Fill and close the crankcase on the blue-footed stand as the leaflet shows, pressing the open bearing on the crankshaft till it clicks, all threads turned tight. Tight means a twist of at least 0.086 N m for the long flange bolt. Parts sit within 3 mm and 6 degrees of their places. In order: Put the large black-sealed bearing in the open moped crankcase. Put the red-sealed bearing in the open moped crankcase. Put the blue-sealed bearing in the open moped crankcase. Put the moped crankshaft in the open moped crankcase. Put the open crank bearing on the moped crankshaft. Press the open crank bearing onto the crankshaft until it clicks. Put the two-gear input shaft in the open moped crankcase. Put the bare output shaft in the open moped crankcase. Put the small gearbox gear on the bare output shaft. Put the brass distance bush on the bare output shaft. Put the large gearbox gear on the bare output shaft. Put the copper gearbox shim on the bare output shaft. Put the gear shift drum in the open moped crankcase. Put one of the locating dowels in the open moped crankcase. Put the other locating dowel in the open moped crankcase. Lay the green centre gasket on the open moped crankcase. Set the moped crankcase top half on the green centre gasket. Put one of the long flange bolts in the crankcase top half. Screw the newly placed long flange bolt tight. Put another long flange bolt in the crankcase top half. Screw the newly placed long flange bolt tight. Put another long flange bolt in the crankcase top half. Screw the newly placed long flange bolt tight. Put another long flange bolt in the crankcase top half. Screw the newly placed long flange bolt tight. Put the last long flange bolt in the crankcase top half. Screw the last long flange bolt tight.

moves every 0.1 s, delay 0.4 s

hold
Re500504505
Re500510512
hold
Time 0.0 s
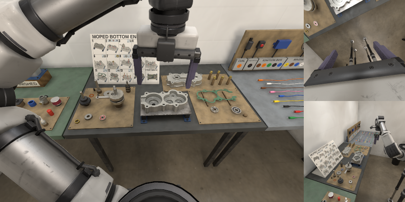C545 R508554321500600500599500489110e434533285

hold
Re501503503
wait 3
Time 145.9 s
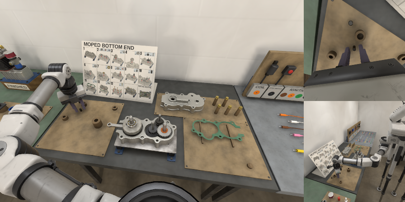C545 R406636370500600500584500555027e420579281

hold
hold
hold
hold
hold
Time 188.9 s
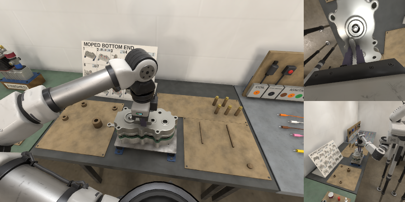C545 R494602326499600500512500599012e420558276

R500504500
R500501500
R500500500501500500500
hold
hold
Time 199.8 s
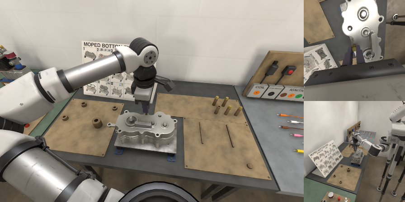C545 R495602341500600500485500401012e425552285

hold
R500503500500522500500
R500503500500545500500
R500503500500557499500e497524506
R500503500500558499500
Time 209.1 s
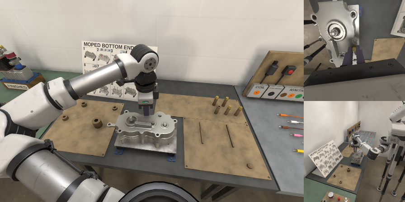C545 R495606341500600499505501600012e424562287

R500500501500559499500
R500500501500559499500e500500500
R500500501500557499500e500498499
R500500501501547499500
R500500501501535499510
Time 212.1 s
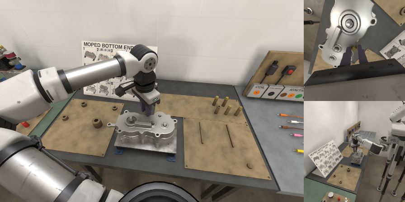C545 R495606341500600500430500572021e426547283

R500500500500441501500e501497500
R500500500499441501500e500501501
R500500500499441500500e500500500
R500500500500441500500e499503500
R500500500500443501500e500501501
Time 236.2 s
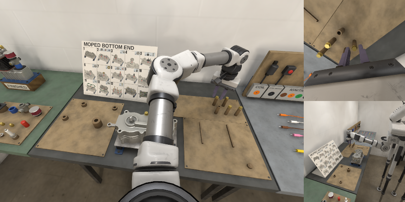C545 R586624384500600500420500560026e510558336

hold
hold
hold
hold
hold
R500488500500495500500
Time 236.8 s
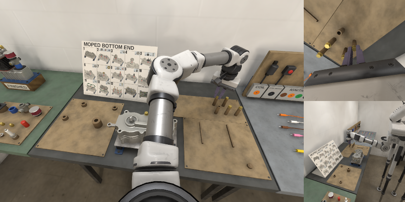C545 R586624384500600500420500560012e510558336

R500476501500490500500
R500468501500488500500
R500468500500487500500
R499468499500487500500
R496470497500487500500
R487475490500486500500
R477479482500484500500e470484496
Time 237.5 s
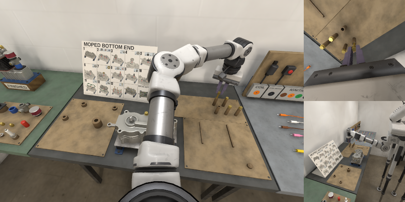C545 R586615384500600500413500549012e511555335

R466484473499481500500e454490496
R460488467499479500500e447498496
R457490464499478500500e444504494
R456490464499477501500e446504491
R455490464499476501500e449497485
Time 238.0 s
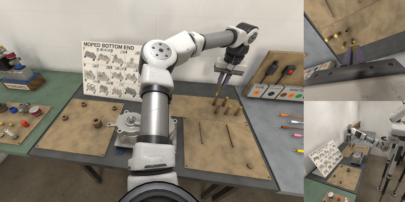C545 R580601379500600501403500525012e505546333

R455490464499477501500e450498482
R456491464500477500500e452503481
R456490464500477500500e453500477
R455490464499476500500e454492470
R455490464499476500500
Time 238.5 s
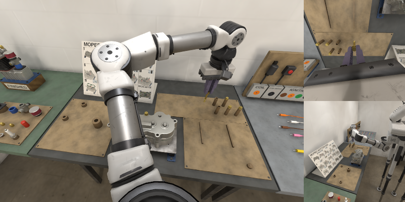C545 R558596360500600500401500484012e477545328

R456491464499477500500
R456491464499477501500e459501464
R456490464499477501500e460510465
R456490465499477500500e461509459
R457492465499477500500e464503452
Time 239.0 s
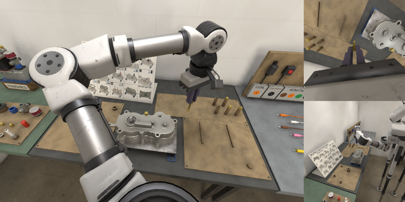C545 R538591344500600501414501449012e453543314

R459495467499478500500
R468503474499482500500
R479511483499487500500
R490513492500493501500
R497510497500497500500
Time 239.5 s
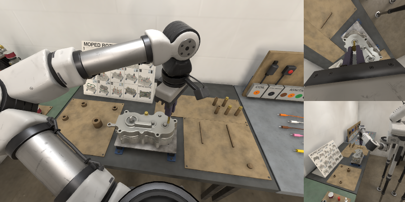C545 R516587325500600501441501419012e433544292

R500505500500499500500
R500502500
hold
hold
hold
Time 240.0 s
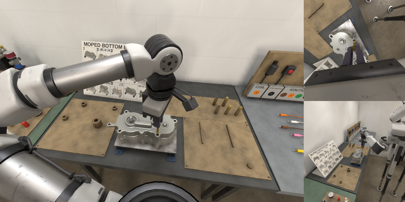C545 R506591317500600500459500409012e425546279

R500503500
R500506500499500500500
R500509500
R500509500
R500506500
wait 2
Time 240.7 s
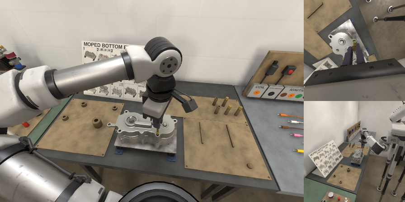C545 R506592317500600500459500409012e425546279

hold
R500505500
R500511500
R500517500
R500519500
R500518500e497511503
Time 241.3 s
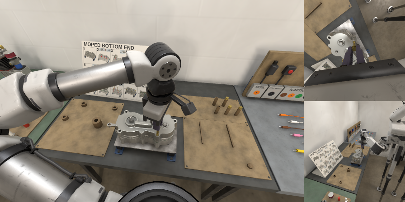C545 R506595317500600499459499409012e425547280

R500515500
R500511500
R500506500
hold
hold
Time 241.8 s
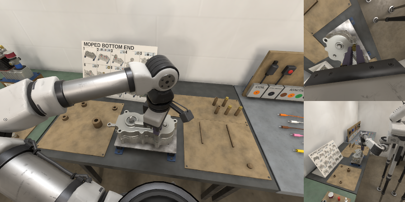C545 R506603317500600499459499409012e424550281

R500503500500522499500
R500503500500545499500
R500502500500557499500
R500502500500557499500
R500502500500557499500e499514505
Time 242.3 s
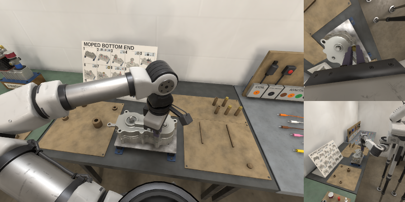C545 R506605318500600499459499409012e424552281

R500502500500558499500e501500500
R500502500500558499500e500500499
R500502500500557499500e500501499
R500502500500557499500e500503500
R500502500500558499500e500503500
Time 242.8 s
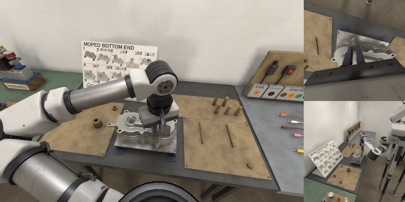C545 R506605317500600500403500474012e423562285

R500502500500558499500e501504501
R500501500499558499500e500496498
R500501500499558499500e500503501
R500501500500557499500e499502499
R500501500500557499500e500506502
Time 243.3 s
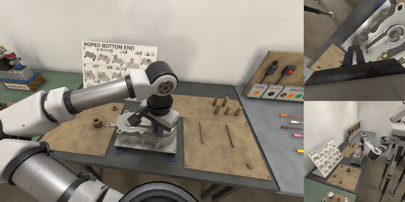C545 R506605318500600500427500568012e423562285

R500501500500557499500e500499499
R500501500500558499500e501501500
R500501500500558499500e500496497
R500501500500557499500e500503500
R500501500500557500500e500501501
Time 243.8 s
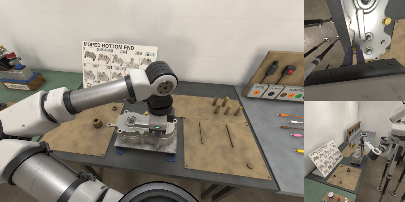C545 R506606317500600500519500598012e423562286

R500501501500557500500e499505502
R500501501500557499500e501500500
R500500501500557499500e500497498
R500500501500556499500e500499499
R500500501500547499500
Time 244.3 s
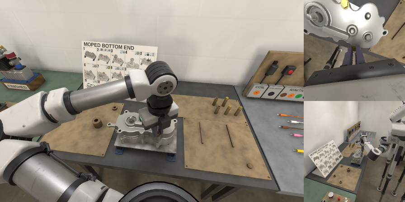C545 R506606317500600500593500537012e423562285

R500500501500535500510
R500500501500519500509
hold
hold
R500500500500496500500
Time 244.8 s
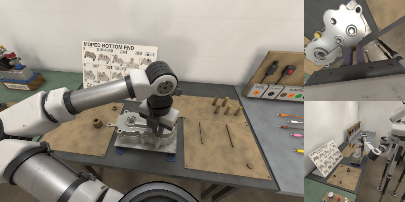C545 R506606317500600500583500445012e423563286

R500500500500477500500e498487493
R500500499500455500500
R500500499500443500500
R500500500500441501500
R499500500500441501500e503468486
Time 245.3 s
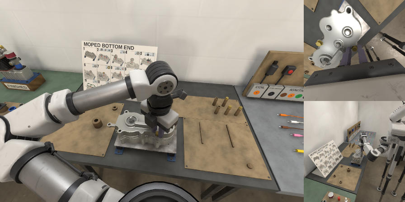C545 R506606318500600500574500433021e423565287

R500500500500441500500
R500500500500441500500e502484491
R500500500500441500500e501494496
R500500500500441500500e500499498
R500500500500441501500e499500500
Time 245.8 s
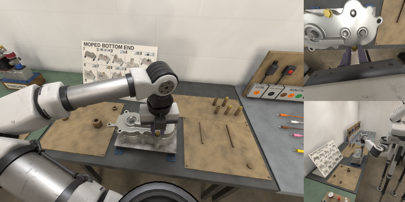C545 R506606317499600500598501518021e424552281

R500500500500441501500e501498500
R500500501500441501500e500500501
R500500500500441500500e500498498
R500500500500441500500e500500499
R500500500500441501500e500500500
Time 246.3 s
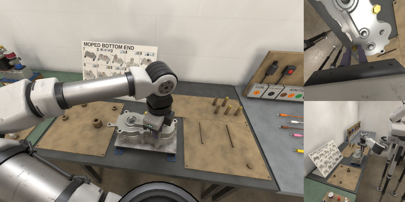C545 R506606317500600500534500594021e425547278

R500500500500441501500e500502501
R500500500500441501500e499502501
R500500500500441501500e499503502
R500500500500441501500e500498499
R500500500500441501500e499499499
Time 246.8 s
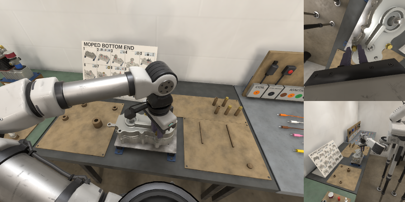C545 R506605318500600499435500576021e425546278

R500500500500441501500e499497498
R500500500500442501500e500499500
R500500500500441501500e499501500
R500499500500443501500e500498499
R500500500500452500500e502493496
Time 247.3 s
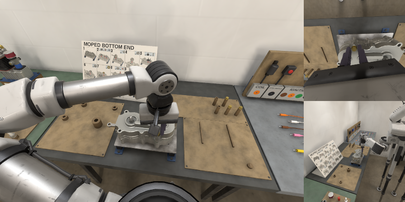C545 R506605317500600499402500482021e425546278

R500500500500464500500e499502500
R500500500500480501500e498508504
hold
R500500500500499500500
R500500500500500500479
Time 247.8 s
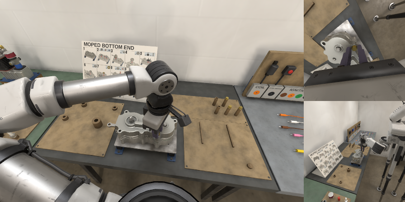C545 R506605318500600499460499408021e425545278

R500500500
hold
hold
hold
hold
